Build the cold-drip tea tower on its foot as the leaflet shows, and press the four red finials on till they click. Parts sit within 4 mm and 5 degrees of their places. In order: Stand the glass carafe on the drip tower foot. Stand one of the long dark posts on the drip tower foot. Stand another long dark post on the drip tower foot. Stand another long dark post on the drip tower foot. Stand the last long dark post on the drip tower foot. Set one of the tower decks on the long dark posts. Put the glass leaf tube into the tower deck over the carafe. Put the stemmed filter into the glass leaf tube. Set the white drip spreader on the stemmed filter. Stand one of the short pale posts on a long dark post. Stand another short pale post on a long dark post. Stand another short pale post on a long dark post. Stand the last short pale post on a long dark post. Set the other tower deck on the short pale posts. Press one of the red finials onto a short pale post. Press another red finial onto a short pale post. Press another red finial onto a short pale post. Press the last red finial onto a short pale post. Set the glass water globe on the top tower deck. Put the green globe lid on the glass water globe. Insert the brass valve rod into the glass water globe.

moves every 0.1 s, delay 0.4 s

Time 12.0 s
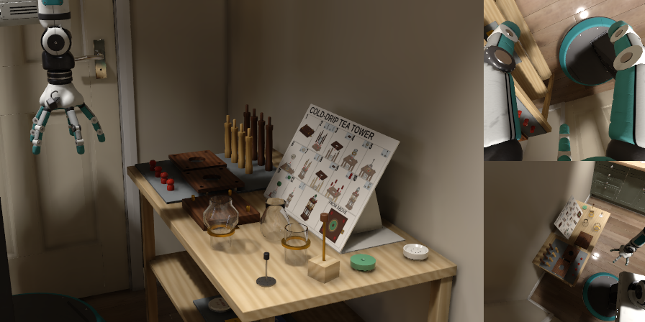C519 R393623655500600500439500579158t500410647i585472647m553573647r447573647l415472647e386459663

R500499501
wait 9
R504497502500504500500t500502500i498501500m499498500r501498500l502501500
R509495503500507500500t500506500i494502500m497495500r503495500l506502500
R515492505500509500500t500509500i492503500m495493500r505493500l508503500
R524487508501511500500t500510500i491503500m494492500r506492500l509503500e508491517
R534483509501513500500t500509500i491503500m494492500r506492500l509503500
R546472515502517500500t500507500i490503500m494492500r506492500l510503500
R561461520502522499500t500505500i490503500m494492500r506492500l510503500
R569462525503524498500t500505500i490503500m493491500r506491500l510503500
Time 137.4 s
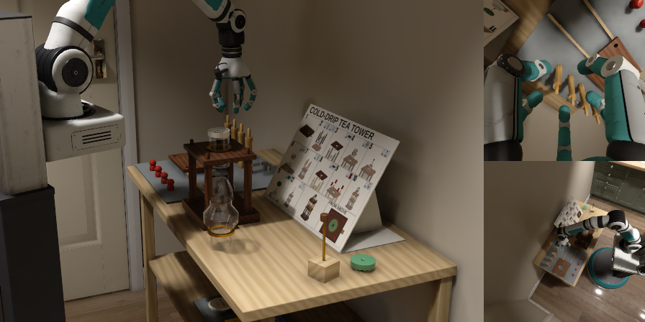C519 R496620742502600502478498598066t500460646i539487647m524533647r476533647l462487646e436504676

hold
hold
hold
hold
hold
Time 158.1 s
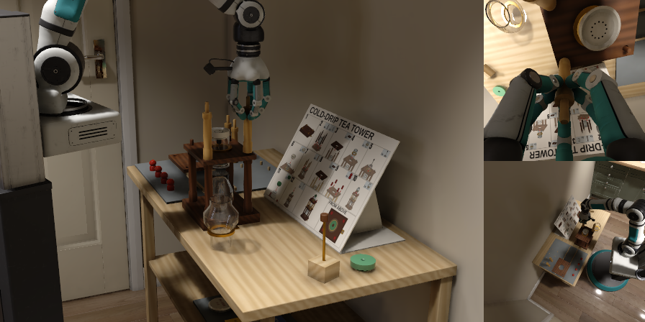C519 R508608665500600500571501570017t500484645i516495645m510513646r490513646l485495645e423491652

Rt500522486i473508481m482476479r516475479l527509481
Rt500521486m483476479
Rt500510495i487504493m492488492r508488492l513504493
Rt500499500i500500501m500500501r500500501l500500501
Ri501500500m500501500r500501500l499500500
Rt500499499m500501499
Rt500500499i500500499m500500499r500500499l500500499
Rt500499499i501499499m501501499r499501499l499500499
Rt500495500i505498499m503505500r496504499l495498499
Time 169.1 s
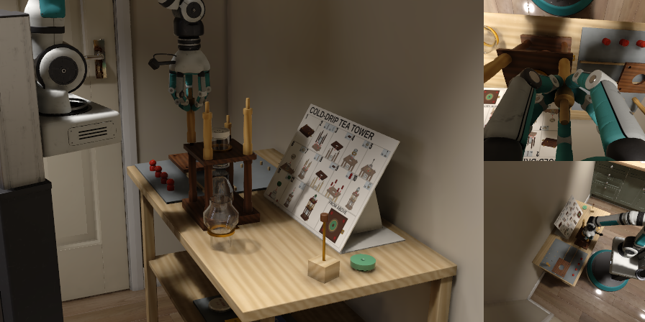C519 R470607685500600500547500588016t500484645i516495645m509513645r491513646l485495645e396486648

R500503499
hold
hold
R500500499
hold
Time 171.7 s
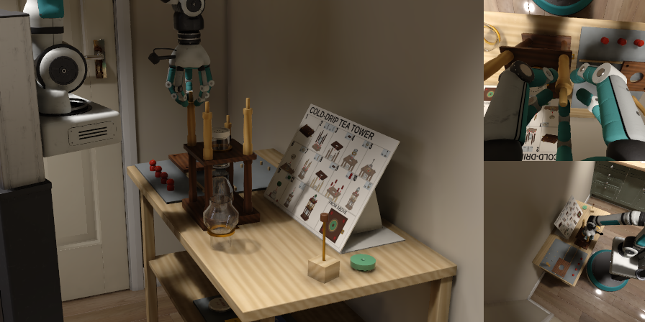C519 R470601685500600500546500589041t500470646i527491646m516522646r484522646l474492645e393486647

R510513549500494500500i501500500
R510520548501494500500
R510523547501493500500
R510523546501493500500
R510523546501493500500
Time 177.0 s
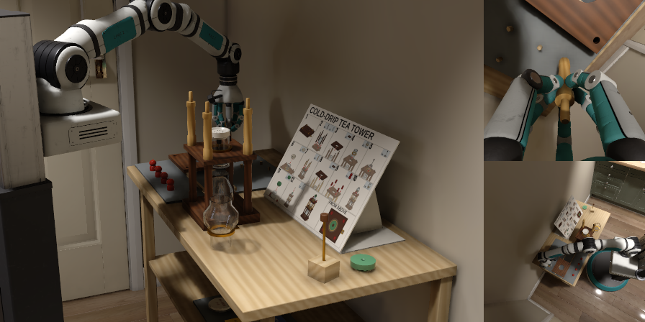C519 R493653797500600500495500600017t500484646i515495646m509514646r490513646l485495646e441549718

R500462461500505500500
R501468455500506500500
R502473451500507500500
R502477449499508500500
R501479448499508500500i475509482r516480483
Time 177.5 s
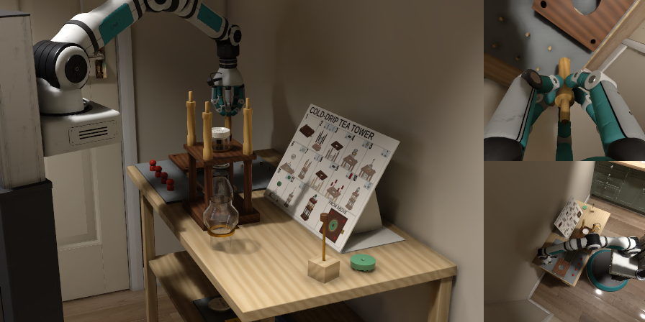C519 R493636790500600500499500600017t500484646i515495646m509514646r490513646l485495646e439533712

R501480448499509500500
R501479448500509501500
R501479448500510501500
R502479448499510500500
R502479448499509500500
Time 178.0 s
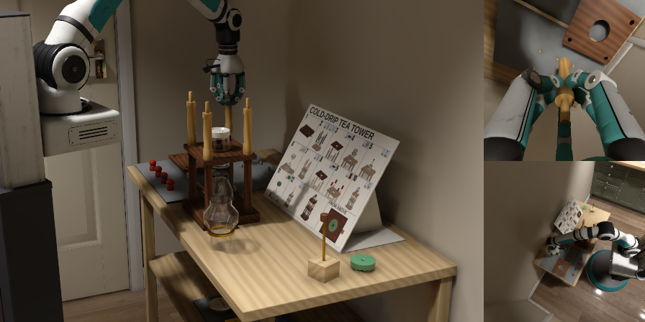C519 R494622764501600501512499599017t500484646i515495646m509514646r490513646l485495646e435511694

R501479448499509500500
R501480448499509500500
R501480448499508500500
R502481448499507501500
R502484449499507501500
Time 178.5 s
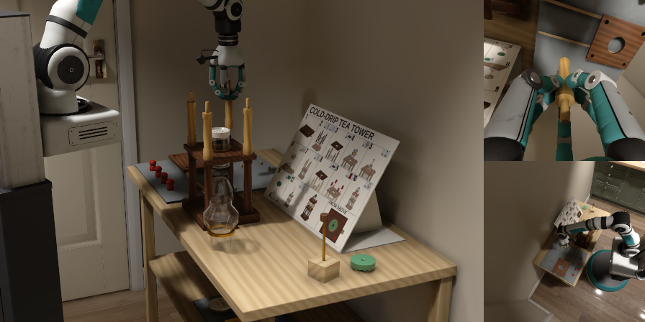C519 R495611735501600501530499595017t500484646i515495646m509514646r490513646l485495646e428497676

R501489452499506500500
R501496461499504500500
R501505474500503500500
R501509486
R500506495
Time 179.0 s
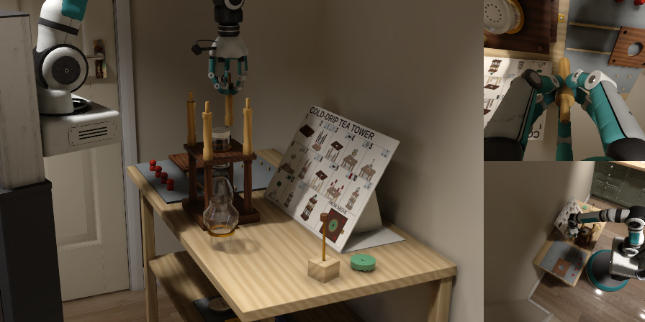C519 R495601707500600501544499590017t500484646i515495646m509514646r490513646l485495646e418490661

R499501499499500500500
hold
hold
R500500499
R500502499
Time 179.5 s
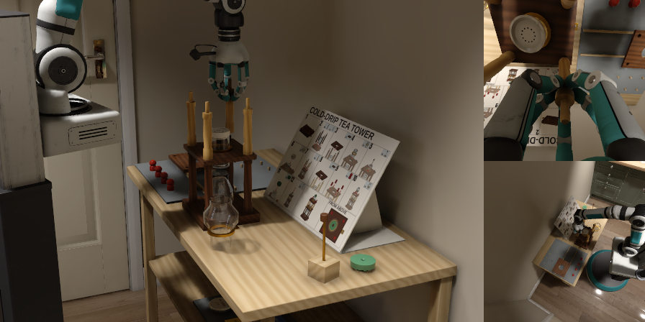C519 R496603695500600501548499588017t500484646i515495646m509514646r490513646l485495646e416489657

R499504500
R499505500
R499504499t500518489m487477483
R499504499
R500504499
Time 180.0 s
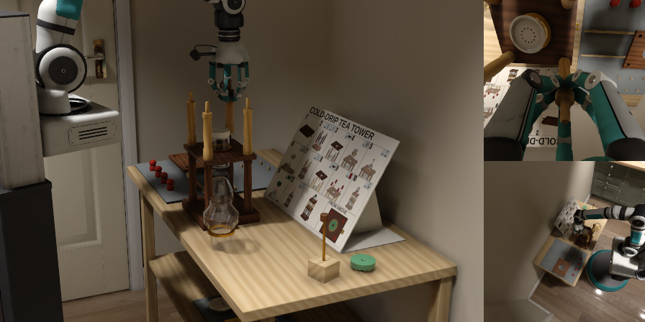C519 R496603695500600500548500588017t500484646i515495646m509514646r490513646l485495646e416489658

R500504499
R500503499
R499503499
R499504499
R499504499
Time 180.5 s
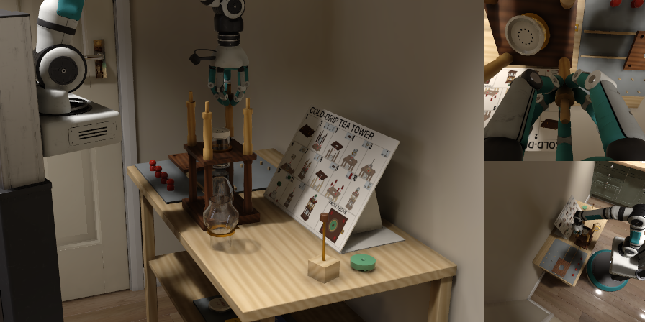C519 R496606695500600500548500588017t500484646i515495646m510514646r491513646l485495646e417489658

R499504499
hold
R499501499
hold
R500501499
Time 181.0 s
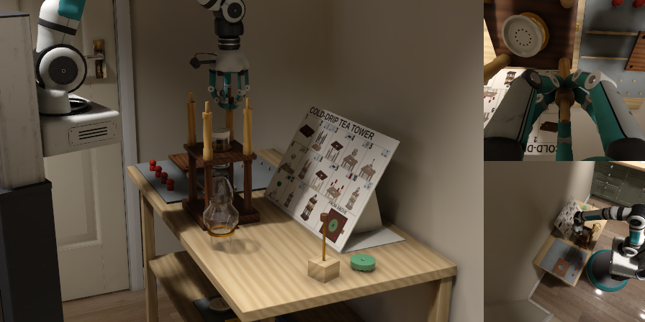C519 R496608695500600500548500588017t500484646i515495646m510514646r491513646l485495646e419490659

hold
Rt500513493i487506492m492485491r511488491l512504493
Rt500494503i507499503m501498500r501501500l492497503
Rt500461509i553484506m520526508r482525508l447482507
Rt500438504i588472489m533545506r463551504l411471490
Rt500444499i581473481m535550500l421475483
Rt500467494m524535494r476531496l455486480
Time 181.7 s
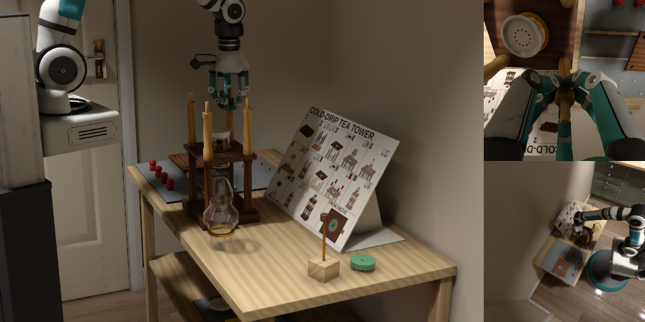C519 R496609695500600500548500588017t500484646i516494646m510514646r491514646l485495646e419490659

Rt500482494m515521493r486519493l483494488
Rt500489496i507498494l490496492
Ri505499496l492497493
R499498500t500507500m499500499r499501499
R497494505500499500500t500514500m497496500r503496500
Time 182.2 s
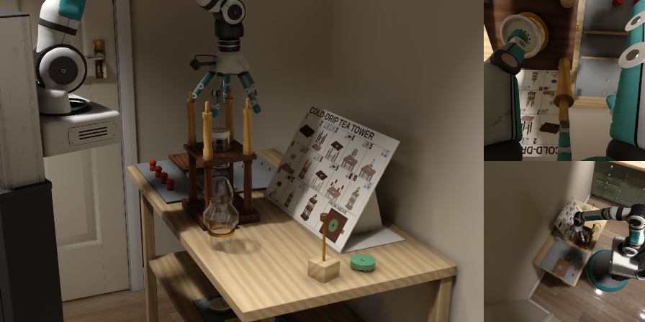C519 R496609695500600500548500588146t500417650i607465635m548565650r454564651l396467637e419490659

R494493512500497500500m495493500r505493500
R490500524500496500500t500509499m494492499r506492499
R487509534500494500500t500506500m494492500r506492500
R485516540501492500500t500505500m494492500r506492500
R484520543501491500500t500504500m494492500r506491500
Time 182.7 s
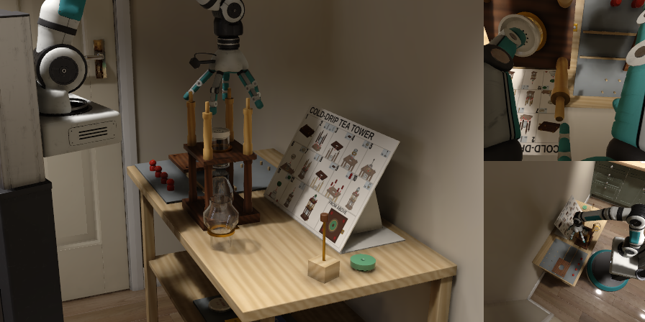C519 R495608697500600500547500588151t500420647i612464630m550569647r450569647l387463629e419490659

R483522543501489500500t500505500m494491500r506491500
R483523543501488500500t500506500m494491500r506491500
R483523543501487500500t500507500m494492500r503496500
R483523543501486500500t500507500m497497500r503496500
R484523543501486500500t500507500m498497500r503496500
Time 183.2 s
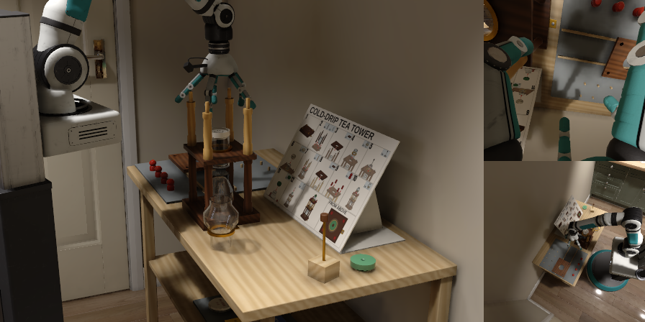C519 R487615718500600500534500594123t500429647i613464629m541556647r460556647l387463629e421492667

R484523543501486500500t500501500i499500500m497496500r503495500l501501501
R483523542501486500500t500496500i500499500m500500499r501500500
R483522542501486500500t500499500m500500499r501500500
R484522542501486500500t500504500m500501500
R484523542501486500500l499499499
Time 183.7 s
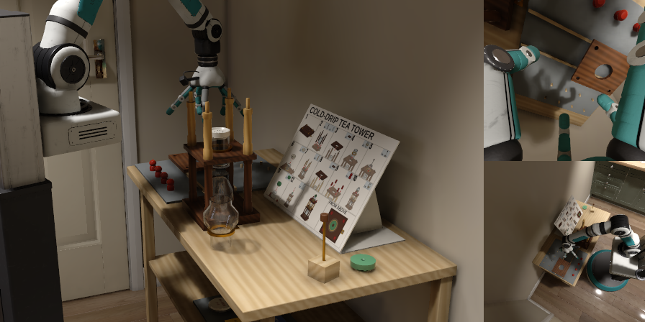C519 R478629743500600500509500600103t500440647i613464629m535548647r465548647l387463629e426499682

R484524542501487500500t500505500m497496500r503495500l500499500
R485525541501488500500t500516498i497501503m491487498r509487498l504501504
R485529539501490500500t500501500i500501500m501500500r499500500l500501500
R486532535501491500500t500496500i501500499l499500499
R489533527501492500500m505507501
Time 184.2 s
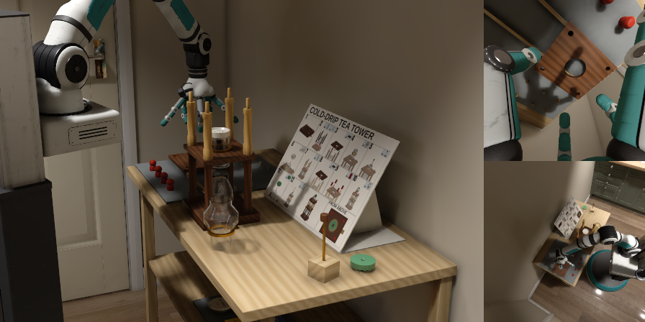C519 R469642767500600500482500598100t500441647i613463629m534547647r467547647l387463629e428511700

R493531518501494500500i503499497l497499497
R497525510501496500500l497499497
R499517503501497500500
hold
R500501499
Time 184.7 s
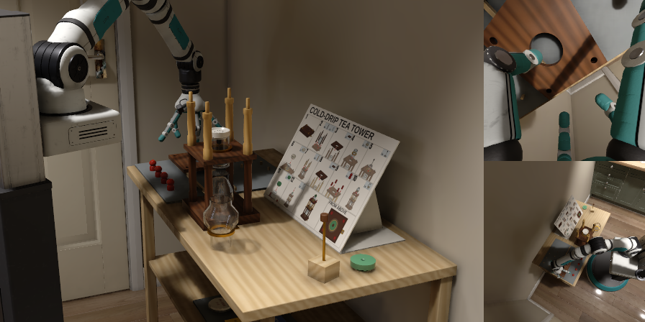C519 R462659786500600499465500594098t500443647i611464631m533546647r467546647l389464631e428528715

R500498499
hold
R500500499t500503500i501500499m499498500r502498500l499499498
R500505498t500506500m496495500r504495500
R500509498t500509500m494493500r505493500
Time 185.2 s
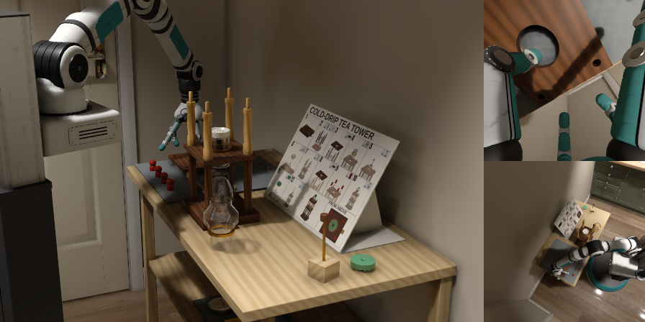C519 R462666788500600500461500592099t500443647i612464630m534546647r466546647l389464631e429535719

R500512498t500510500i502499498m493491500r506491500l497499497
R500513498t500511500m493491500r507491500
R500511498t500511500m493490500r507490500
R500507499t500505500m498496500r503497500
Rt500511496i499500500m494491497r506492497l498500498
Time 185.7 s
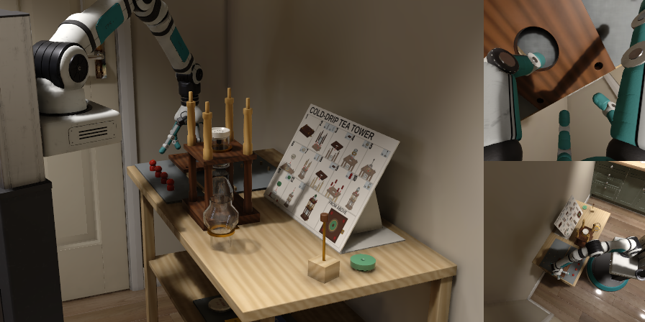C519 R462669788500600500462500592085t500450647i610464631m530541647r470541647l391464633e429536720

R500500498t500502500i501500499m499498500r501499500l497499497
Rm499499500r501499500
Rt500512496i501500499m493490497r506491497l498499498
Rt500526488i498501501m486481490r513481491l501501501
Rt500530484i495501504m484477487r515477488l504502504
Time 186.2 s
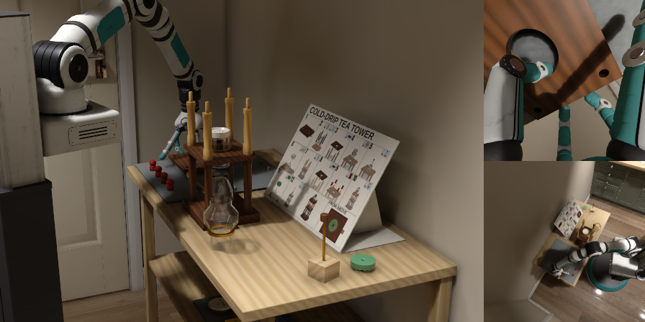C519 R462674787500600500462500592059t500463645i610464632m522530646r478531646l391464633e430540721

Rt500527486i495502504m488479489r512480490l506502504
Rt500526488i496501503m490479491r511480491l505502504
R500496499t500525489m491480492r509480492l505502504
R500488499t500524489i499500500m492480492l506502504
R500478499t500524489m493481492r508481492l504501502
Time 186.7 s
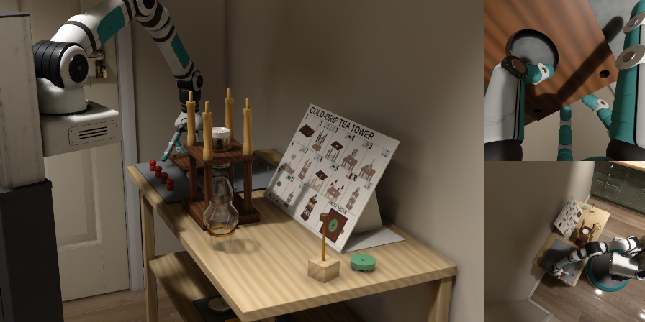C519 R462674787500600500462500592054t500465645i604466637m518529645r481529645l394466635e430540721

R500466499t500523490i501500499m494482493r507483493
R500457499t500522490m494483493r506483493l503501502
R500450499m495484494r505483494l506502503
R499447498t500522491r505484494
R500445499t500521491r504484494l503501501
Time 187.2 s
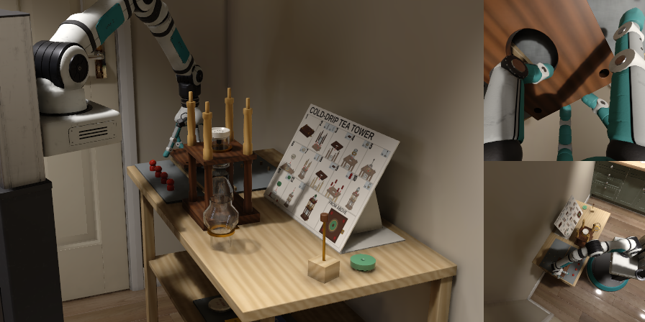C519 R462667787500600501462499592054t500464646i596469642m519528645r481529645l402468641e429537720

R500445497m496484494l503501501
R501446493
R503448487499501500500t500521491m497484495r504484495
R505450479r503484495l501500501
R506454471
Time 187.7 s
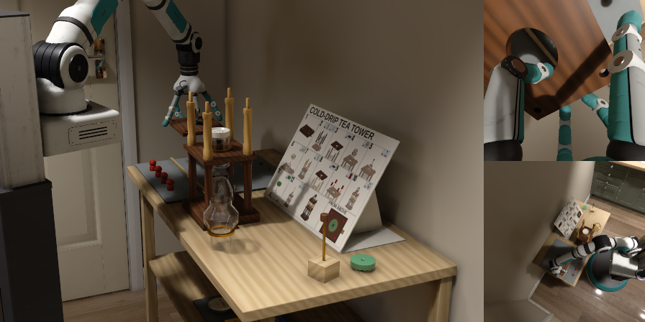C519 R462640787500600501462499592054t500464646i595469643m519528645r481528645l408470644e425521711

R507460464t500520492m498484495
R509467458
R509472454t500519492m498485495r502485495
R510476452m499486496r501486496
R511478451t500519492m499487496r500486496
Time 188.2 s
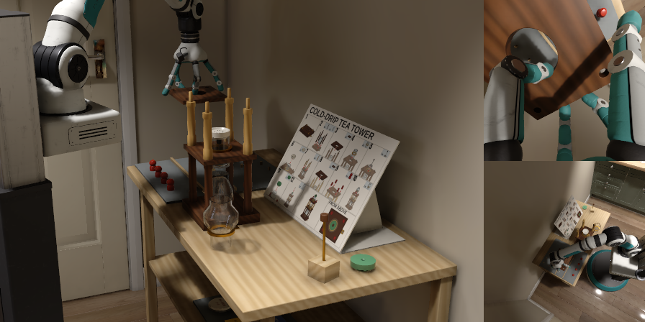C519 R464613777500600501462499593054t500464646i595469643m519528646r480528646l410471645e421506698

R511478451
R510478451t500518493m500487496r499486496
R510479451
R511479450498500499500
R511478450m501487496
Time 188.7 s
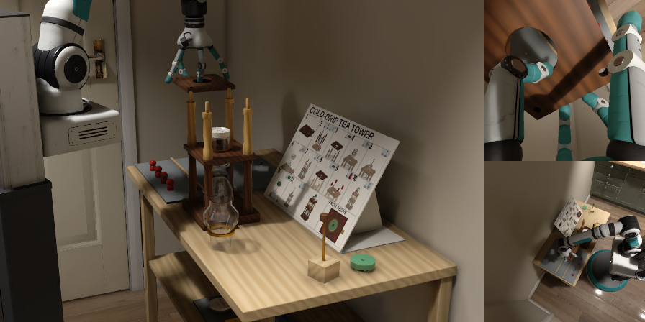C519 R470600752500600501462499593054t500463646i595469643m520527646r480528646l410471645e416494678

R510478451r499487496
R510478451
R511479450m502487497
R511482450
R511489449
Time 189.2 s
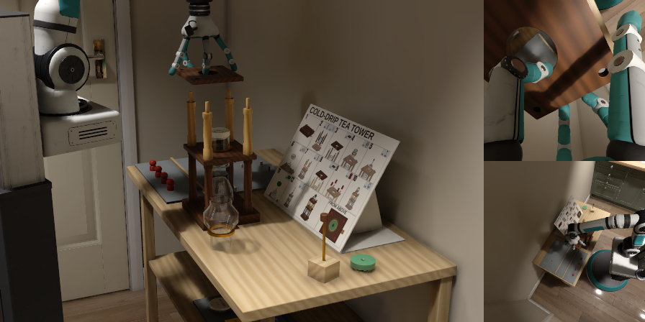C519 R475588725501600500462500593054t500462647i595469643m520527645r480527646l410471645e408488661

R511500452
R509516462m502488497r498487497
R506526475
R503525488
R501518495t500518493m503488497r497488497
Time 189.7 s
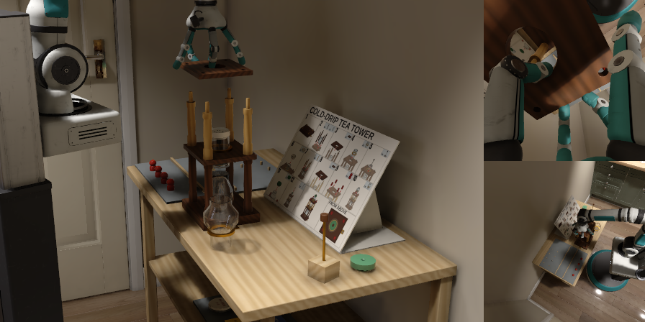C519 R481580698501600500462500593054t500462647i595469643m520527646r480527645l410471645e398486650

R500508498
Rt500517493m504489497
Rr496488497
Rt500518493
Rt500519492m503488497r497487497
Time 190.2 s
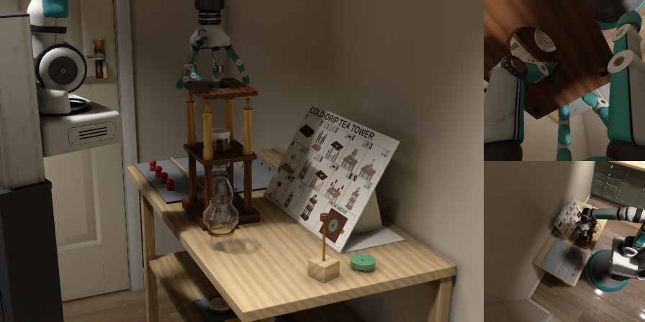C519 R483592689500600500462501593055t500462647i595469643m520527646r480527646l411471645e399486650

Rt500520492m503487497
R500500500
Rm504488497
Rt500519492
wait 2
R499500499r496488497
R499502500499499499500
R498503500
R498504500499499499500
R499504500
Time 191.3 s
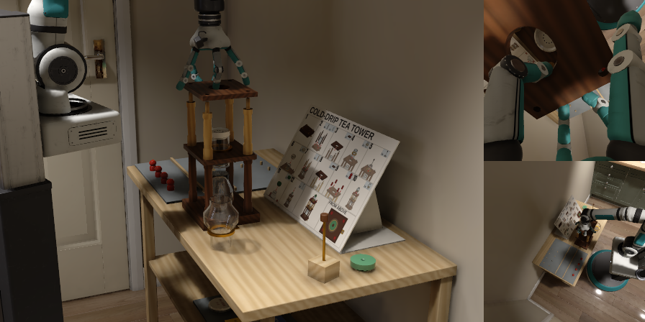C519 R483592689501600499462501593055t500462647i595469643m520527646r479527646l411471645e400486650

R500504499
R500504499m505489498
R500504499
R500504499
R500505499
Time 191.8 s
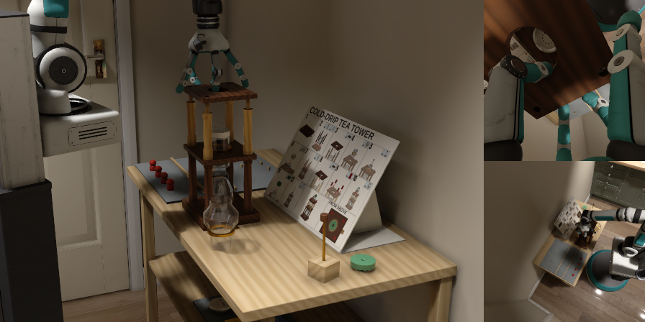C519 R483594689502600498461502592055t500462647i595469643m520527646r479527646l411471645e400486650

R499505499
R499504499
R500504499
R500504499
R500504499
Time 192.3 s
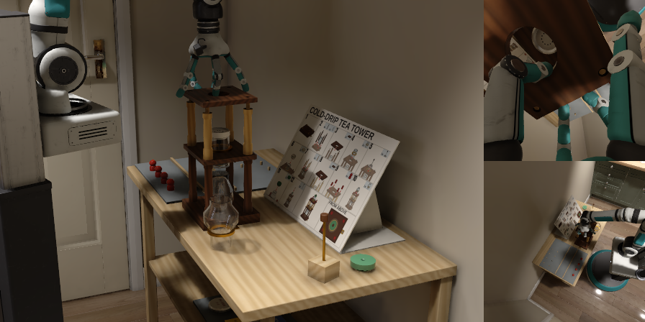C519 R483597689502600498461502592055t500462647i595469643m521527646r479527646l411471645e402486651

R500504499t500518492m503489497r496489497
R500504499
R499503499
Rt500522490m502487496r498487496
Rt500525489m501485496r499485496
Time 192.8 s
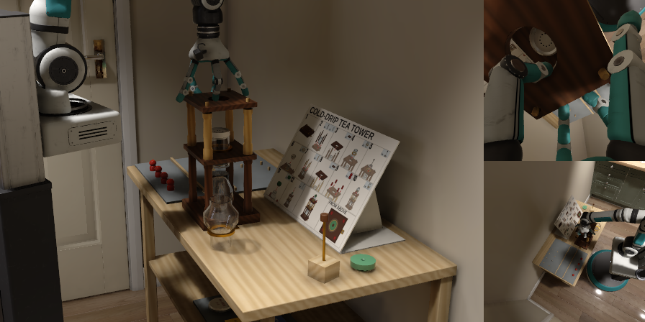C519 R483600689502600498461502592055t500462647i595469643m521527646r479527646l411471645e403486652

Rt500527488m500484495r500484495
R500500499t500526488r501483495
R500499499
Rr500483495
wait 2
R500500499t500517493i503499498m497491497r503491497
R500501499t500504499i501500500m500497500r500497500
Rt500499500m501500500r499500500
Rm501500500r499500500
Rt500500499m501501500r499501500
Ri499500501m501501500r499501500
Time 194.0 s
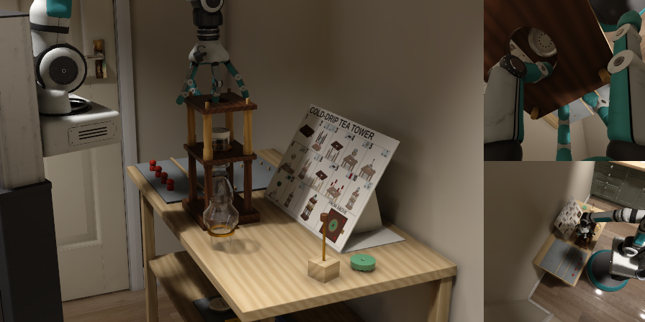C519 R483601689502600498461502592054t500462646i595469643m520527646r480527646l411471645e404486652

Rt500497500i503499498m504504500r496504500l496499498
Rt500492500i509497494m507509500r493509500l488496493
R500496499t500490500m506509500r494509500l487496492
R500489499t500495500i513496490l487496491
R499478499t500500501l488496491
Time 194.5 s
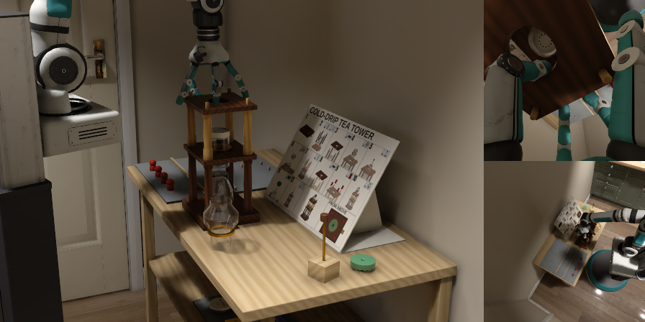C519 R483602689502600498461503592059t500460646i596469643m521529646r479529646l411471645e404486652

R499466499i505498495l490497492
R500465499i504498496
R500479499i504498496l497499497
R500496499
R500510499
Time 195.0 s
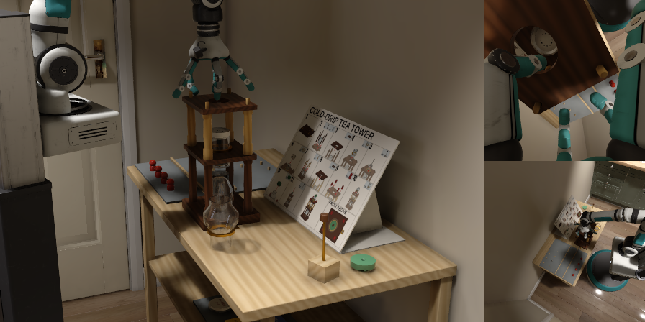C519 R483597689502600498461503592080t500451646i607466634m528538646r472538646l394466635e401486651

R500514499i501500499
R500509499
R500502499
hold
hold
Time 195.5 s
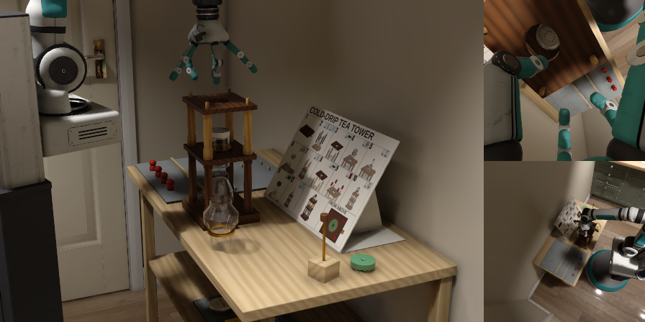C519 R483589689502600498461503592079t500453647i612463630m528538646r472538646l388464630e398486649

Rt500499500m501501501r499501501
Rt500490503i495502505m506508503r494508503l505502505
Rt500478503i485505511m514520503r486520503l515505511
Rt500467501i477507515m520528501r480528501l523507515
Rt500471497i478507512m519526497r481526497l522507512
Rt500481497
